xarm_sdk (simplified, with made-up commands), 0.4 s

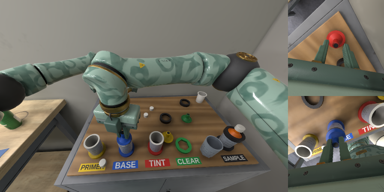R 358 54 124, 0 0 -100, -25 -97 0, 15. L 636 196 60, 0 0 -100, 65 -76 0, 35. Base. Camera 180 -5 419, 79 -4 -62, -6 -100 0
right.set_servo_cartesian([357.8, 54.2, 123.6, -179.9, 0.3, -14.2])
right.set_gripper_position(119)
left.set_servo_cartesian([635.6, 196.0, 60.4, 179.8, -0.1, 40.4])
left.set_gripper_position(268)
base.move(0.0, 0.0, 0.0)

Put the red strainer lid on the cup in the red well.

right.set_servo_cartesian([357.3, 54.6, 109.1, -179.9, 0.3, -14.2])
right.set_gripper_position(0)
left.set_servo_cartesian([635.6, 196.3, 46.8, 179.8, -0.2, 40.4])
left.set_gripper_position(49)
